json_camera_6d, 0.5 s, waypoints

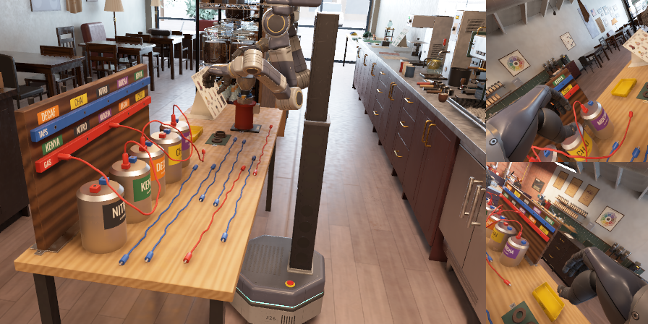R -20 -487 2102, -45 89 10, -82 -36 -45, 26, tips 15 26 124, 21 67 125, 4 67 125, -12 68 121, -28 70 109. L -107 -288 1603, -35 66 66, 68 67 -30, 26, tips 15 -26 124, 21 -68 125, 4 -67 125, -13 -68 121, -27 -69 109. Base. Camera 734, 4 -93 -37
{"right": {"position": [-0.020, -0.487, 2.102], "rotation": [0.363, 0.284, -0.887, -0.817, -0.360, -0.450], "gripper": 0.026, "thumb": [0.015, 0.026, 0.124], "index": [0.021, 0.067, 0.125], "middle": [0.004, 0.067, 0.125], "ring": [-0.012, 0.068, 0.121], "little": [-0.028, 0.070, 0.109]}, "left": {"position": [-0.107, -0.288, 1.603], "rotation": [0.641, -0.344, 0.686, 0.682, 0.665, -0.304], "gripper": 0.026, "thumb": [0.015, -0.026, 0.124], "index": [0.021, -0.068, 0.125], "middle": [0.004, -0.067, 0.125], "ring": [-0.013, -0.068, 0.121], "little": [-0.027, -0.069, 0.109]}, "base": [0.000, 0.000, 0.000]}

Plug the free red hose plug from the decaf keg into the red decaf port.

{"right": {"position": [-0.020, -0.487, 2.102], "rotation": [0.363, 0.283, -0.888, -0.818, -0.360, -0.449], "gripper": 0.026, "thumb": [0.015, 0.026, 0.124], "index": [0.021, 0.067, 0.125], "middle": [0.004, 0.067, 0.125], "ring": [-0.012, 0.069, 0.121], "little": [-0.027, 0.069, 0.109]}, "left": {"position": [-0.105, -0.253, 1.713], "rotation": [0.672, -0.405, 0.620, 0.740, 0.406, -0.536], "gripper": 0.006, "thumb": [0.016, -0.038, 0.121], "index": [0.021, -0.062, 0.124], "middle": [0.004, -0.064, 0.124], "ring": [-0.013, -0.065, 0.121], "little": [-0.027, -0.068, 0.109]}, "base": [0.000, 0.000, 0.000]}
